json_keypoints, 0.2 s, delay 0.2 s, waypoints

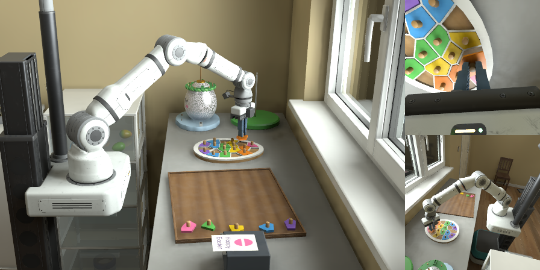R 605 391 66, 0 0 -100, 61 79 1, 11. Camera 407 -1610 809, 2 94 -35, 100 -2 0
{"arm": {"points": [604.2, 390.3, 185.6, 595.4, 378.7, 65.6, 613.9, 402.9, 65.7]}}

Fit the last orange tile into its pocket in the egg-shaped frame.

{"arm": {"points": [604.9, 391.0, 169.3, 598.5, 382.9, 49.4, 610.6, 398.8, 49.3]}}
